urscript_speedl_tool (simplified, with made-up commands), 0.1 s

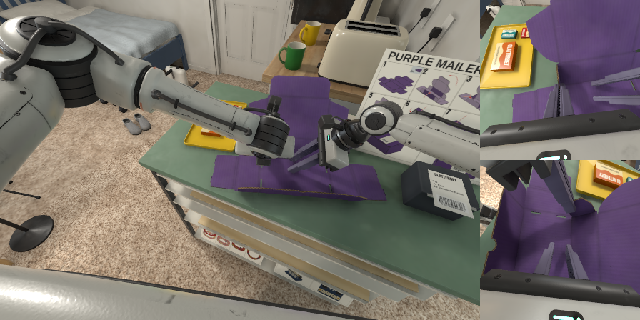R 166 478 361, -47 86 20, 17 -14 98, 29. L 67 446 381, 7 82 57, 99 -1 -11, 3. Base. Head 8 52. Camera 499, 0 79 62, 100 0 0

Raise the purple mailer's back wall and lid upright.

right: speedl(in_tool([0.001, 0.006, -0.005, -0.32, -0.01, 0.06]), a=5)
right: rq_move(196)
left: speedl(in_tool([-0.059, 0.007, 0.016, 0.05, 0.26, 0.06]), a=5)
left: rq_move(248)
set_base([0.000, 0.000, 0.00])
set_head([0.00, 0.00])
